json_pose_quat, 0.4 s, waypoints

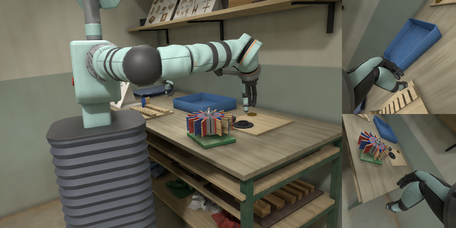R 440 -420 1069, 0 1 -100, 71 70 0, 52, tips 13 7 105, 17 72 105, 4 72 105. L 426 442 961, -4 12 -99, -91 -42 -1, 16, tips 12 -25 105, 18 -53 105, 3 -53 105. Base. Camera -17 -1131 1286, 26 93 -27, 95 -29 -8
{"right": {"position": [0.440, -0.420, 1.069], "rotation": [0.001, -0.386, -0.923, -0.003], "gripper": 0.052, "thumb": [0.013, 0.007, 0.105], "index": [0.017, 0.072, 0.105], "middle": [0.004, 0.072, 0.105]}, "left": {"position": [0.426, 0.442, 0.961], "rotation": [0.039, -0.840, 0.538, 0.052], "gripper": 0.016, "thumb": [0.012, -0.025, 0.105], "index": [0.018, -0.053, 0.105], "middle": [0.003, -0.053, 0.105]}, "base": [0.000, 0.000, 0.000]}

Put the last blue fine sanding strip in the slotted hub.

{"right": {"position": [0.440, -0.419, 1.069], "rotation": [0.001, -0.386, -0.923, -0.002], "gripper": 0.053}, "left": {"position": [0.401, 0.536, 0.955], "rotation": [0.018, -0.939, 0.340, 0.045], "gripper": 0.015}}
